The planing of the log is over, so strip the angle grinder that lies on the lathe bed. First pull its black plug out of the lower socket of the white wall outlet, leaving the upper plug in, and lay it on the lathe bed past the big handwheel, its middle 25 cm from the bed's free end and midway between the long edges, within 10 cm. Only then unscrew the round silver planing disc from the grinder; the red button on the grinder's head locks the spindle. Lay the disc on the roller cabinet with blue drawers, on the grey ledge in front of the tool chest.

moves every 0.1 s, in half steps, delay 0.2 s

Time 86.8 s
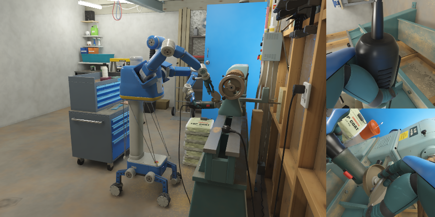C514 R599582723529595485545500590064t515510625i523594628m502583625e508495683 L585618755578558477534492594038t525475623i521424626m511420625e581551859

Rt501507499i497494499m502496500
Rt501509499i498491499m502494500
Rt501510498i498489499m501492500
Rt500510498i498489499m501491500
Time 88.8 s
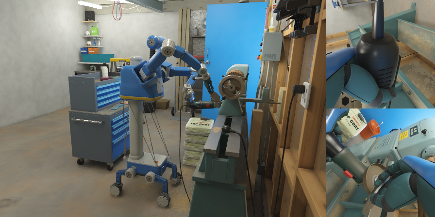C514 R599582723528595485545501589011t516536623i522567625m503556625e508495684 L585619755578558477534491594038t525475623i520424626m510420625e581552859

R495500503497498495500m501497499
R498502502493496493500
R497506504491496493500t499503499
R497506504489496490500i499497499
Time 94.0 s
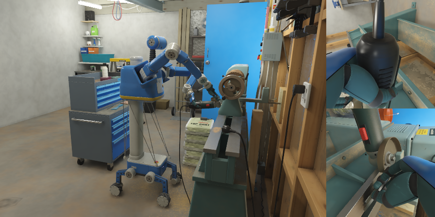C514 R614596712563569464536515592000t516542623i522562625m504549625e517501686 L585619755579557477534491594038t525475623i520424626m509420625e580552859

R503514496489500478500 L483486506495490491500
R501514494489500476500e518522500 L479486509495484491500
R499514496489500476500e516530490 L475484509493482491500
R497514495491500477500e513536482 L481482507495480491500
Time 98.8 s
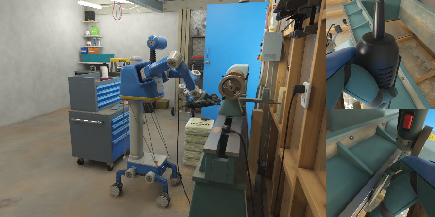C514 R612603709581537456541517590073t515488623i515608622m506543574e520515677 L582617759583556499504495600037t525475623i519424626m509420625e582561852

Ri501497502
hold
hold
R497494504504500501500
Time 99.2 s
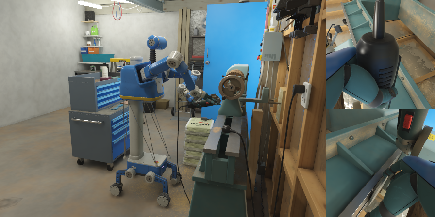C514 R612603709581537456541517590072t515488623i515606624m506543574e520515677 L582617759583556499504495600037t525475623i519424626m509420625e582561852

R499494506508498503500e494516485
R505492511513494506500e486528472
R508492513519492507500i500501500
R512492516523492509500
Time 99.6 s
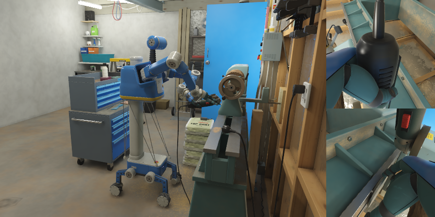C514 R613603710581541459539514591072t515488623i516605624m506543574e518518675 L582617759583556499504495600037t525475623i519424626m509420625e582561852

R516492516524492513500
R520490519522492517500
R522490517519496521500
R522492515515498522500
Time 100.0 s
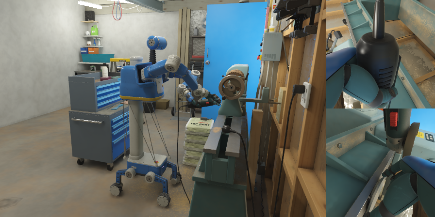C514 R618603714578556471533502594072t515488623i516604624m506543574e517523671 L582617759583556499504495600037t525475623i519424626m509420625e582561852

R522492513511498524500
R517490510507498519500
R509490507504500513500
hold
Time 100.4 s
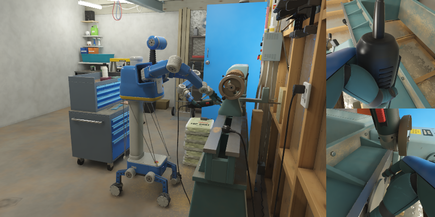C514 R622603716570567476532500595072t515488623i516604624m506543574e520522674 L582617759583556499504495600037t525475623i519424626m509420625e582561852

R498494502
hold
hold
R494494503
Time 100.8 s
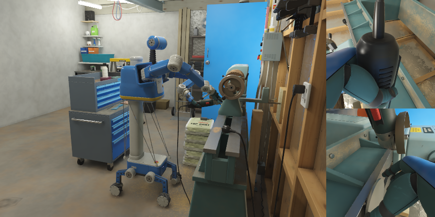C514 R623603716568569477533500594072t515488623i516604624m506543574e521522675 L582617759583556499504495600037t525475623i519424626m509420625e582561852

hold
hold
hold
hold
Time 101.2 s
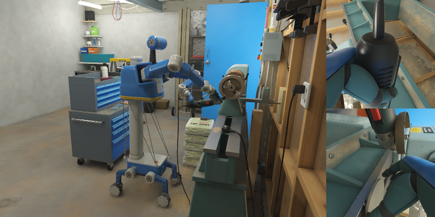C514 R623603717568569477533500594072t515488623i516604624m506543574e521522675 L582617759583556499504495600037t525475623i519424626m509420625e582561852

hold
hold
hold
hold
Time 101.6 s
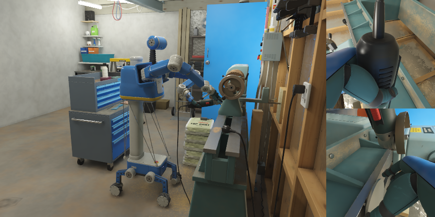C514 R623603717568569477533500595072t515488623i516604624m506543574e521522675 L582617759583556499504495600037t525475623i519424626m509420625e582561852

hold
hold
hold
hold
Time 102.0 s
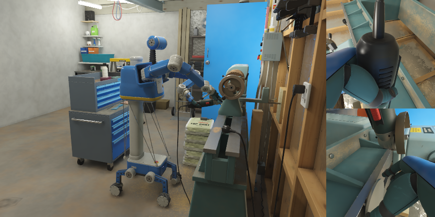C514 R623603717568569477533500595072t515488623i516604624m506543574e521522675 L582617759583556499504495600037t525475623i519424626m509420625e582561852

hold
hold
hold
hold
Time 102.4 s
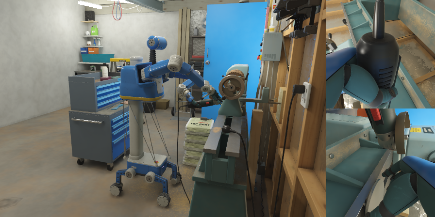C514 R623603717568569477533500595072t515488623i516604624m506543574e521522675 L582617759583556499504495600037t525475623i519424626m509420625e582561852

hold
hold
hold
hold
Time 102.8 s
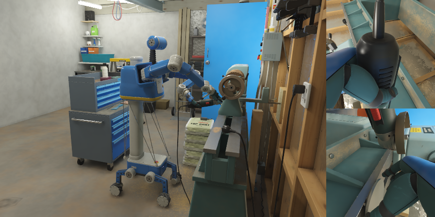C514 R623603717568569477533500595072t515488623i516604624m506543574e521522675 L582617759583556499504495600037t525475623i519424626m509420625e582561852

hold
hold
hold
hold
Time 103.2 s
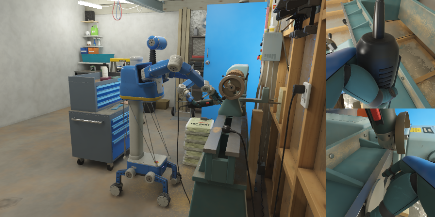C514 R623603717568569477533500595072t515488623i516604624m506543574e521522675 L582617759583556499504495600037t525475623i519424626m509420625e582561852

hold
hold
hold
hold
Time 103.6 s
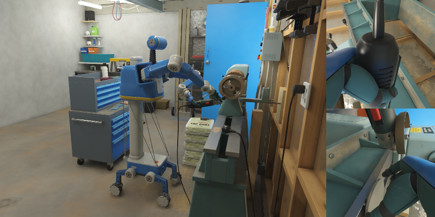C514 R623603717568569477533500595072t515488623i516604624m506543574e521522675 L582617759583556499504495600037t525475623i519424626m509420625e582561852

hold
hold
hold
hold
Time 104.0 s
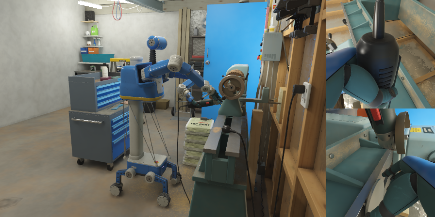C514 R623603717568569477533500595072t515488623i516604624m506543574e521522675 L582617759583556499504495600037t525475623i519424626m509420625e582561852

R498494500500500500500
R500494498
R506496497
R510496497500500500500
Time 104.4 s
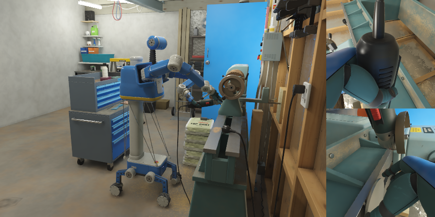C514 R623603716568569477533500595072t515488623i516604624m506543574e521522675 L582617759583556499504495600037t525475623i519424626m509420625e582561852

R515496496500500502500
R515496494
R517494492
R515496494500500500500
